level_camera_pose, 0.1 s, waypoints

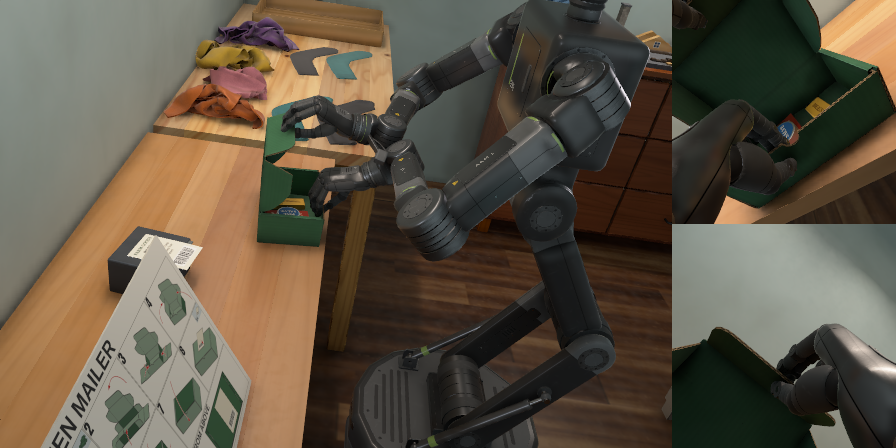R -26 562 1246, -89 46 -5, -45 -88 -16, 0, tips 16 42 124, 21 55 125, 5 53 125, -12 50 121, -28 53 109. L 65 732 1227, -32 95 2, 95 32 -5, 0, tips 16 -40 123, 19 -53 125, 6 -51 126, -13 -50 121, -28 -51 110. Base. Camera 1580, 7 53 84, 99 -13 0
R493640561411546495455412484000t500500500i500500500m500500500r500500500l500500500 L516683557468595502595532495000t500500500i500500500m500500500r500500500l500500500 B500500500

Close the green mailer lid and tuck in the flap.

R496643561412547496454413484000t500498500i501501500m500501500r501501500l501500500 L516685557469595502595531495000t500501500i499499500m500499500r500499500l500499500 B500499500
